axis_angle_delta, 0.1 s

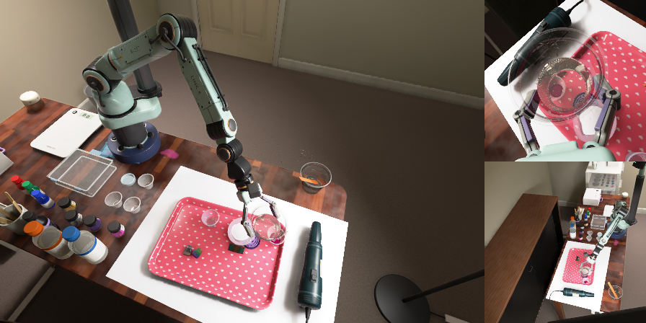R 497 249 110, 69 14 -71, 22 -98 2, 70. Camera 712 84 696, -56 27 -79, 42 91 1

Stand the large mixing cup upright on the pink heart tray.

position: 4.8 -4.2 -0.3; rotation: 0.25 -0.61 -0.75 4.6; gripper: 6.7
